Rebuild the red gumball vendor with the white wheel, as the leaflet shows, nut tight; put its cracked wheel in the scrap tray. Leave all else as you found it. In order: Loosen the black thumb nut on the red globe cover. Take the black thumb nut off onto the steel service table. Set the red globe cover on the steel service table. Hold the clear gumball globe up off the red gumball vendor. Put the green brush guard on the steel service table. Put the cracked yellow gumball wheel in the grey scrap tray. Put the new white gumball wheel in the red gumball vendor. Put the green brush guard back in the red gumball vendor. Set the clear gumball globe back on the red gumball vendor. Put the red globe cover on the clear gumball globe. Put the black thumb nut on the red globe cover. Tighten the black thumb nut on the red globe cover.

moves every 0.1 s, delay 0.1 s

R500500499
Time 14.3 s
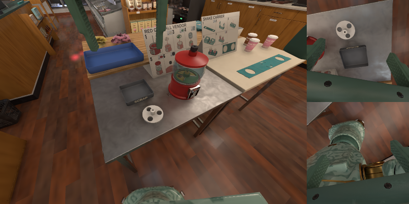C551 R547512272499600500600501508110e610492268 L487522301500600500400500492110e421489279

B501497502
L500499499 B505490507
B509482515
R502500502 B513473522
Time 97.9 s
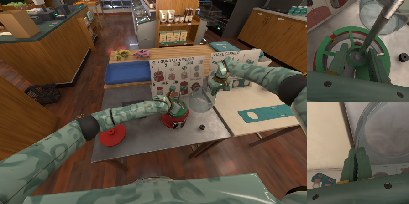C551 R602626369516599503403516482004e602550299 L536626347556564552569500427035e440585289

L500511499
L499506499
hold
hold
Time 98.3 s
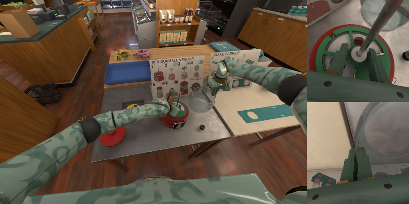C551 R602626369516599503403516482004e602550299 L536630347556564552569500427035e440586288

hold
L500499499500501500525
hold
hold
L500500500
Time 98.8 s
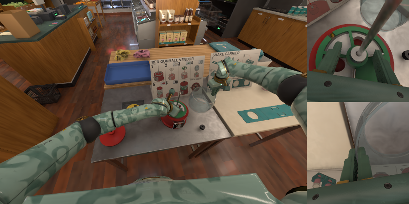C551 R602626369516599503403516482004e602550299 L536630347556564552568499427060e440586288

R500490499 L495494496
R501476498 L487485488
R500462497 L481479482e475504496
R498452496 L479477480
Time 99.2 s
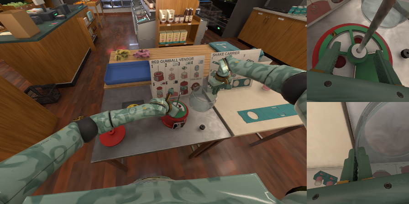C551 R602622368516599503403516482004e603547298 L534627345556564552568500427060e436586288

R495447495 L475482481500498501500
R491447493 L468494484499495501500
R486449491 L460504486498492501500
R481451490 L454509485497490502500
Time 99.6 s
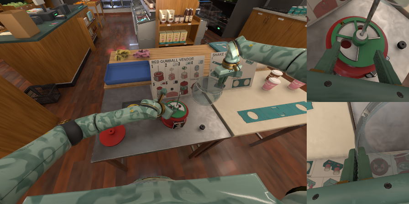C551 R600600366516599503403516482004e608536295 L522621337554565554571500429060e424588285

R476453488 L450511484497488502500
R472455487 L449511485497486502500
R469458486 L448511485497484502500e471510471
R466460485 L448511485498483502500
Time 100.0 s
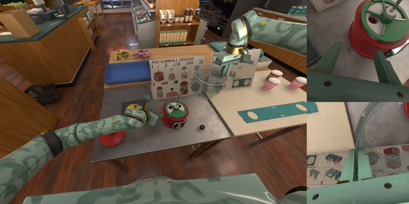C551 R590580362516599503403516482004e609525293 L501625330543568559582499443060e409591276

R462464485 L448512485499483502500
R458469484 L448512485500483501500
R455479483 L447512485501483501500
R453491483 L447512485501483501500
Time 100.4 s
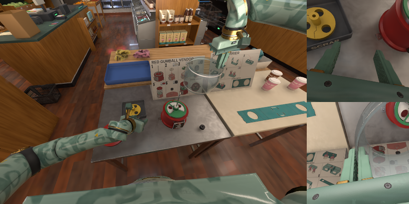C551 R574565355516599503403516482004e605517294 L479630324526570567594500465060e397594262

R457505484 L448511485502484501500
R467518488500500501500 L448511486503485500500
R480530492 L449511485503486500500
R492540496 L450509484503487500500
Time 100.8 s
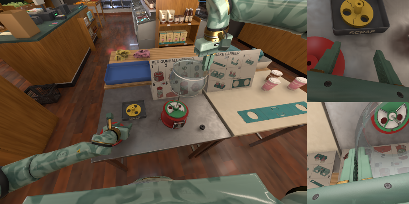C551 R557567349516599503403517482004e600517298 L456635318509568573599500487060e385592248

R499547499 L456507486503490500500
R501550499 L465504489503493500500
R500551499 L478502493502496500500
R500551499
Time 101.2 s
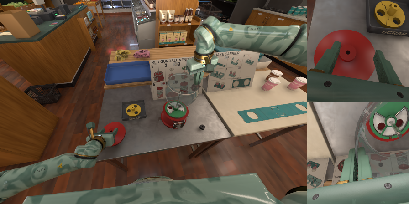C551 R554587348516599503403516483004e600528300 L437638312498564576600500503060e376584237

R500545499 L499500499500499500500
R500534499
R500524499
R500516499
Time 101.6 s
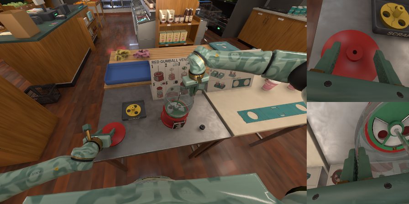C551 R554606348516599503403516483004e600539301 L435638311497564577600500504060e375583236

R500509500500500501500
R500504500
hold
hold
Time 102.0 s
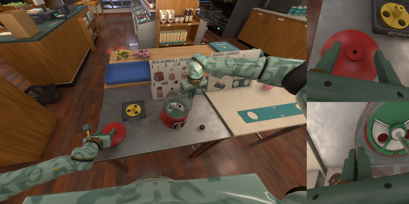C551 R554611348516599503403516483004e599541301 L435638311497564577600500504060e375583236

hold
hold
L500500500
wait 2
L500511505
L499522510
L499526512
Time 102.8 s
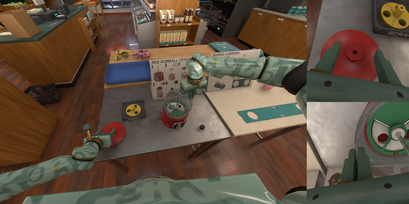C551 R554611348516599503403516482004e600541302 L435640312497564577600500504060e376584237

L499525512
L499519508
L499512504
L499506502
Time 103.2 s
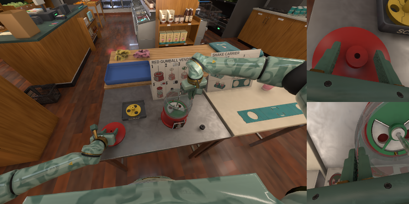C551 R554611348516599503403516482004e600541301 L434651317497564577600500504060e379589239

hold
hold
hold
R500501500500500500540 L500499499500500500460
R500501500500500500540 L500499500500500500460
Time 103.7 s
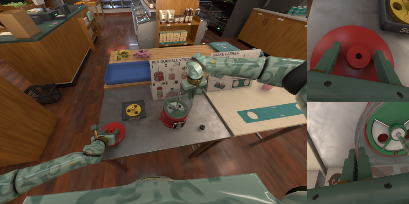C551 R554611348516599503403516482004e600541301 L434652318497564577600500504060e380589239

R500500500500500500540 L500500500500500500460
R500499500 L500500500500500500490
L501500500500500500490
L501500500500500500490
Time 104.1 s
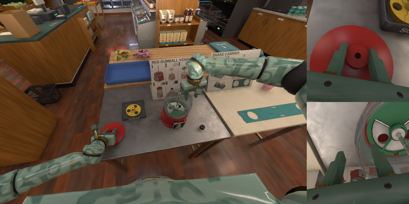C551 R554612348516599502403516482046e599541302 L434652318497564577600500504037e380589239

R500492500 L501492500
R501478500 L501477500499501500500
R504470496500495500500 L506463502499503500500
R510473490498485501500 L514455504499505500500
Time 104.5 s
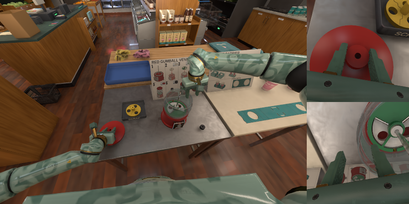C551 R555605348516599503403516481046e600539301 L435646318498565576600500503037e379587239

R518481483495473501500 L523453507499506501500
R526490476493461501500 L530455509498508501500
R528501474492453501500 L535458510498509500500
R526511475492450501500 L537459511499510500500
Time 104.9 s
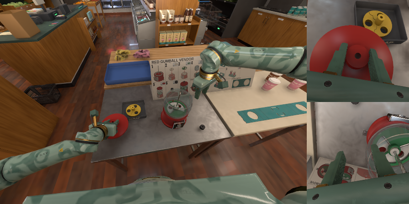C551 R563599340513599503423512438046e609533294 L445626321505567574600501493037e378584246

R521519480493450501500 L537461512499510500500
R517525484494450501500 L537461512499510500500
R514528487494450502500 L538462512499511500500
R512529489494450502500 L539463512499511500500
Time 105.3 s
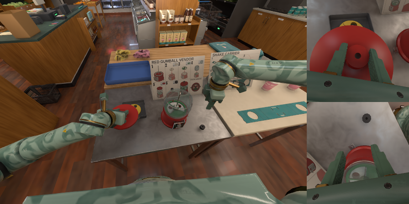C551 R572608332509600502488503401046e618534285 L462610326516569571598501478037e386585260

R511530491495450502500 L541464512499511499500
R510531492496451502500 L542467512500511499500
R509532492497450502500 L543469512501511499500
R508533492497450502500 L545472512501511499500
